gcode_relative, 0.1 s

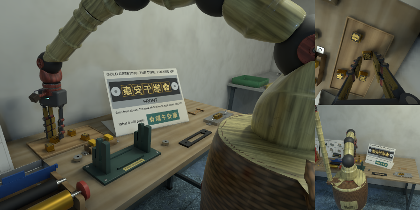R 806 19 839, 0 1 -100, 98 18 0, 34. Base. Camera 95 528 1229, 44 -85 -30, -88 -48 6

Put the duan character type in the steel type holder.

G91 G1 X0.1 Y0.0 Z-0.6
